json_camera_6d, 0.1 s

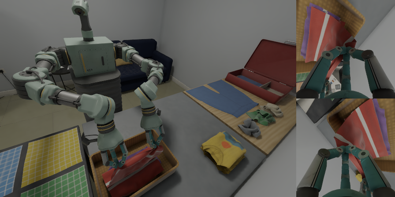R -122 255 481, 17 95 24, 48 -30 83, 0, tips 0 -6 145, 3 3 147, -11 5 146. L 31 206 564, 17 95 25, 98 -17 -3, 0, tips 0 8 146, 5 -1 147, -9 -3 147. Base. Camera 1492, 8 -79 -61
{"right": {"position": [-0.122, 0.255, 0.481], "rotation": [-0.861, 0.023, 0.508, 0.480, -0.296, 0.826], "gripper": 0.000, "thumb": [0.000, -0.006, 0.145], "index": [0.003, 0.003, 0.147], "middle": [-0.011, 0.005, 0.146]}, "left": {"position": [0.031, 0.206, 0.564], "rotation": [-0.017, -0.246, 0.969, 0.985, -0.171, -0.026], "gripper": 0.000, "thumb": [0.000, 0.008, 0.146], "index": [0.005, -0.001, 0.147], "middle": [-0.009, -0.003, 0.147]}, "base": [0.000, 0.000, 0.000]}

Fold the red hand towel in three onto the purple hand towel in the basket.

{"right": {"position": [-0.116, 0.273, 0.481], "rotation": [-0.855, 0.058, 0.516, 0.483, -0.274, 0.831], "gripper": 0.040, "thumb": [0.000, 0.021, 0.125], "index": [-0.030, -0.018, 0.111], "middle": [0.025, -0.015, 0.114]}, "left": {"position": [0.037, 0.225, 0.565], "rotation": [-0.008, -0.215, 0.977, 0.980, -0.196, -0.035], "gripper": 0.043, "thumb": [0.000, -0.020, 0.126], "index": [-0.032, 0.018, 0.111], "middle": [0.028, 0.016, 0.112]}, "base": [0.000, 0.000, 0.000]}
